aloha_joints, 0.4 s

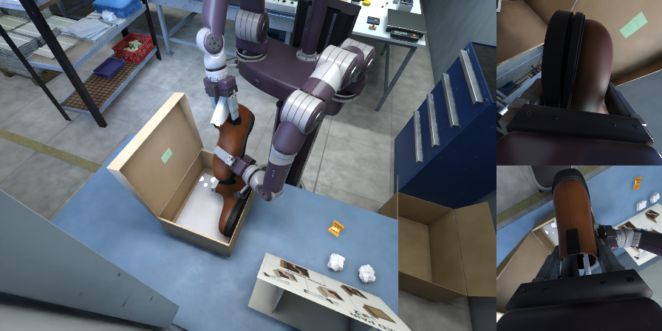R joints -9 9 16 128 40 24 -28, 353 -81 1174, 8 28 -96, -2 96 28, 61. L joints -2 73 21 75 -100 -84 -44, 412 -45 1037, -19 -97 -14, 54 -22 81, 94. Torso joints 905. Base. Camera 832 322 1727, -50 -32 -80, -58 82 4
[-0.043, 1.280, 0.364, 1.308, -1.747, -1.463, -0.773, 1.00, -0.164, 0.157, 0.278, 2.242, 0.703, 0.421, -0.488, 0.65, 0.905, 0.000, 0.000, 0.000]

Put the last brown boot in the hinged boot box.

[-0.043, 1.283, 0.363, 1.305, -1.751, -1.466, -0.770, 0.58, -0.160, 0.148, 0.281, 2.244, 0.716, 0.422, -0.503, 0.55, 0.906, 0.000, 0.000, 0.000]
